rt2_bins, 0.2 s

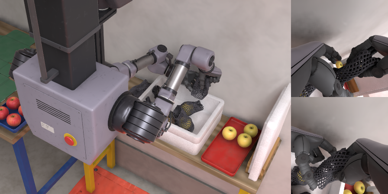R 609 -184 222, -11 3 -99, 99 -11 -11, 3, tips 15 38 125, 21 56 126, 5 55 125, -11 40 64, -27 38 58. L 610 -164 197, -49 -86 -12, -86 45 25, 82, tips 15 2 124, 25 -95 125, 5 -96 125, -11 -40 66, -27 -37 60. Base. Camera -654 -622 1376, 63 36 -69, 52 -85 3

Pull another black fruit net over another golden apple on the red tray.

0 129 129 128 128 128 128 255 128 128 128 128 128 128 128 128 128 128 128 128 128 128 128 128 128 128 128 128 128 38 128 128 128 128 128 128 128 128 128 128 128 128 128 128 128 128 128 128
